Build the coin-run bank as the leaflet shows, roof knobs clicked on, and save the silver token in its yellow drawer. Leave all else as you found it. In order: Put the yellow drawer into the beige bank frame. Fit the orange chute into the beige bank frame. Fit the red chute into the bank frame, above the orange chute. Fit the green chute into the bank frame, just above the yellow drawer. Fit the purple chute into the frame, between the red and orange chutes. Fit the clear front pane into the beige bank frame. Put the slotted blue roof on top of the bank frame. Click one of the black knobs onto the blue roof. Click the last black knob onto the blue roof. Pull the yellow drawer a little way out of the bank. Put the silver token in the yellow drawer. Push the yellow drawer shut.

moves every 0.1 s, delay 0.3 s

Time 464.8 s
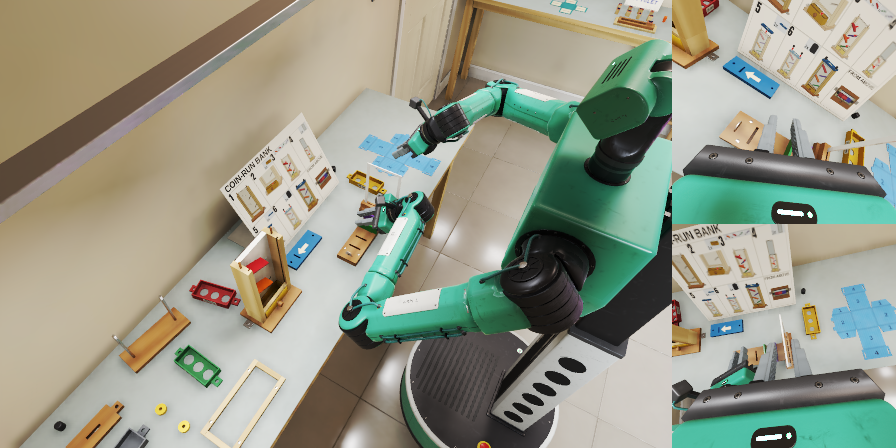C551 R549712493447579532552500585022e633699543 L523758467429563530524481595021e522729364

L502532505491511495500
L498531501497504498500
L499526500
L500516499501500500479
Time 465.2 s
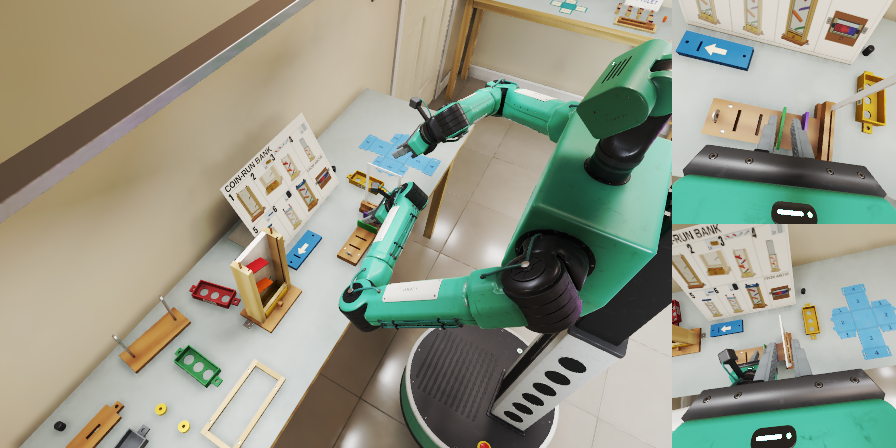C551 R549712494447579532552500586022e633699543 L530770476449581530550500587021e522726373

hold
L500501499
L500499499
hold
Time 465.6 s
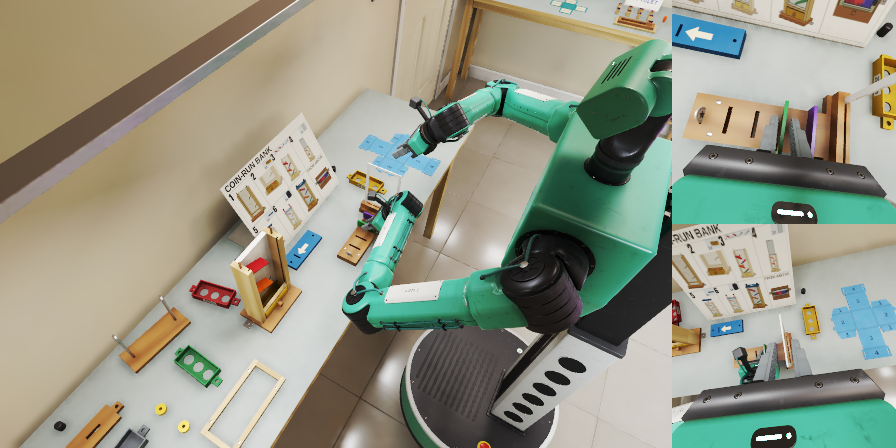C551 R549712494447579532552500586022e633699543 L529780476450581529552501586007e524728373

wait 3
L500499498
hold
hold
L500499499
hold
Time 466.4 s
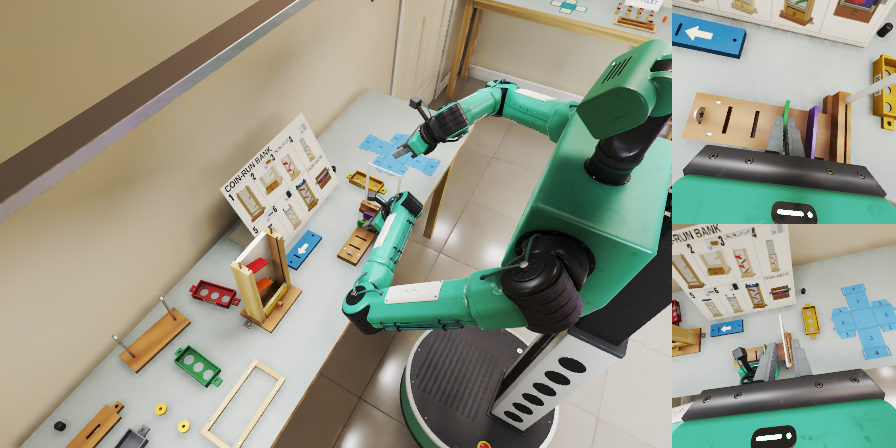C551 R549712494447579532552500586022e633699543 L529780476450581530551501586004e524728373

R500501498 L500498499
R499512495 L500490499
R498524491500499500500 L500481498
R498526492 L498473496503496499500
R498521495 L494470491507489500500
R499513498 L486475479514479500500
